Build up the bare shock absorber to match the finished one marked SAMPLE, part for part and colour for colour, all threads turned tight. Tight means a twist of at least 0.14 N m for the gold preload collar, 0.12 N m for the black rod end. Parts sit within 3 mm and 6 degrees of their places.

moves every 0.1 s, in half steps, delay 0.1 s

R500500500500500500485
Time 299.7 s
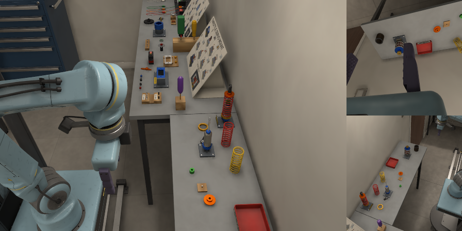C541 R466617352500600500497500600072e387588356

R503506508500496500500
R506512520499490497500
R514526541496478494500
R521540560495466491500
R528550574493460490500
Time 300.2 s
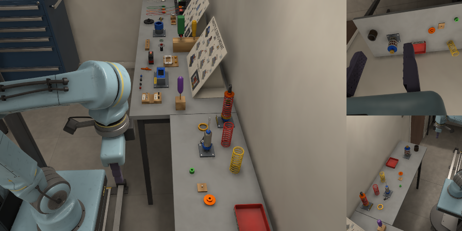C541 R468621358503600499486502599057e387588355

R529554581492456488500
R529554583490454487500e517500497
R531556582490454489500e524498506
R534558581489454491500e528494521
R532558580487454490500
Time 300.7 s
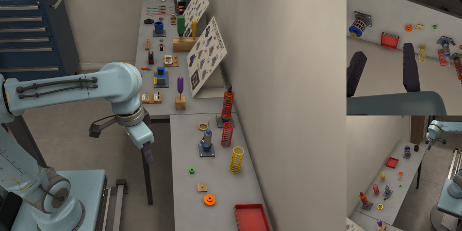C541 R476636380514599494447513584057e390588356

R533556578487456490500
R533556578486456492500
R536556577484456491500
R536558577483456490500
R538558576482456492500
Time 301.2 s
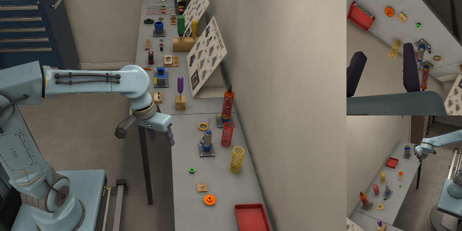C541 R485652401526596488419528552057e399586370

R539556574481456494500
R539556574479456493500
R538556576479456493500
R541556575478458495500
R544554574476458494500
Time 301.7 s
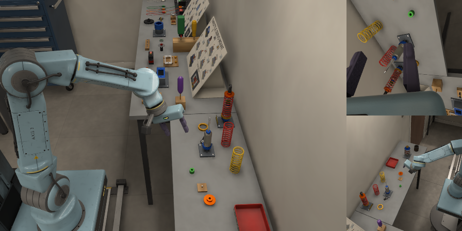C541 R495668422537591483408539509057e408587395

R545554575476458494500e533532598
R544554574474458495500
R545552575473460497500
R546550573473460497500
R549550577471460496500
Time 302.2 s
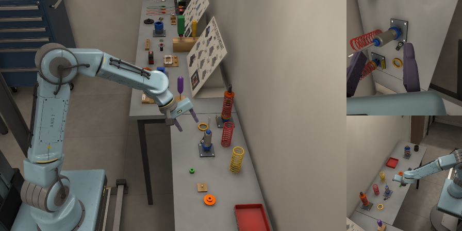C541 R506682442547586479414538465057e417596420

R547550576471462496500
R548550578470462498500
R548550578470462500500
R548550578468462499500
R549550577466464498500
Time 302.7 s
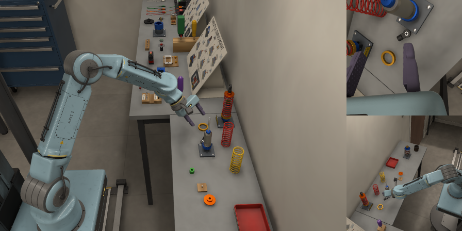C541 R517695461556579475432527432057e428612440

R546552573466466498500
R541556564468466499500
R531550544474472499500e518566543
R517538521483484499500
R506524507492492499500
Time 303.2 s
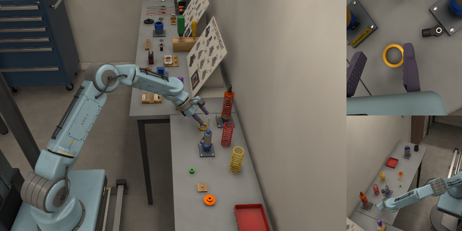C541 R529710479565570471458502409057e436632455

R502510501
hold
R500500500500500500500
hold
R500508500
R499520502
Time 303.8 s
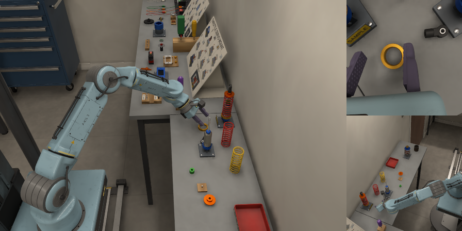C541 R529713479566569471460500408057e436635457

R499532502
R499540502
R499538502
R499530502500500500489
R501518503
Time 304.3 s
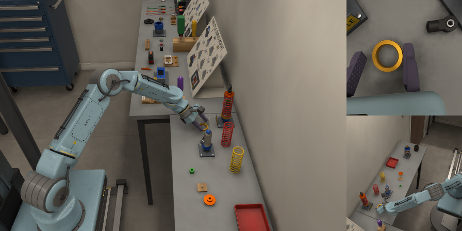C541 R529722480566569471460500408057e437640459

R503508508
hold
R501502503
R500500500500500500460
R500500500500500500460
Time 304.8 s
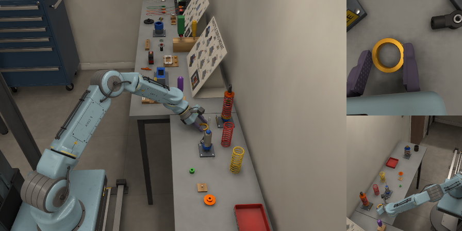C541 R529723481566569471460500409046e438642460

R500500500500500500490
R500500500500500500490
R500500500500500500490
hold
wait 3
R500482500
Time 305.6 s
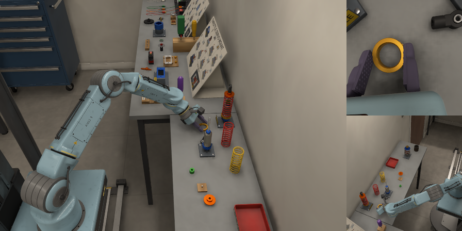C541 R529723481566569471460500408044e438642460

R501460498
R500430485500504500500
R499414469499508502500
R500402456500510500500
R501400450500508500500
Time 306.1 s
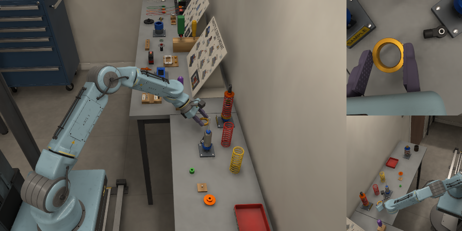C541 R529712479565569470458500409044e436633456

R499402449500508500500
R499404447500510500500
R499404449499510502500
R499402447499510502500
R500402445500510500500e481456459
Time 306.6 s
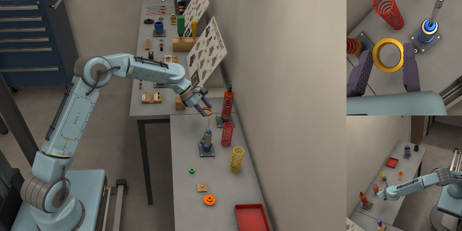C541 R529683464562570464450500413044e433616443

R499410443500510500500
R497446442500514500500
R499492443498516499500
R500544465498514499500
R498580486
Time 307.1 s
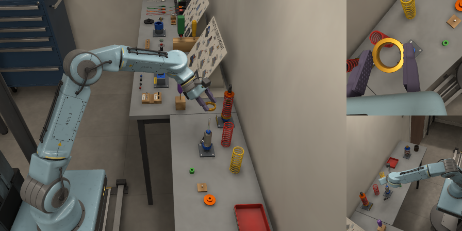C541 R529666448557570457441500420044e430608434

R498594499
R500590500500500500500
R500570500
R500548500
R497522501
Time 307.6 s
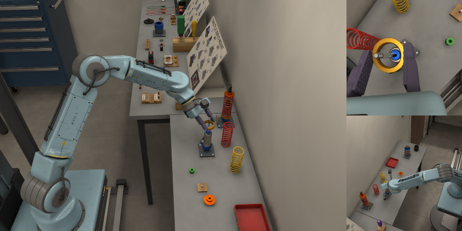C541 R529686446556569455438499422044e434614440

R499508502
hold
hold
R503510499
R503520499
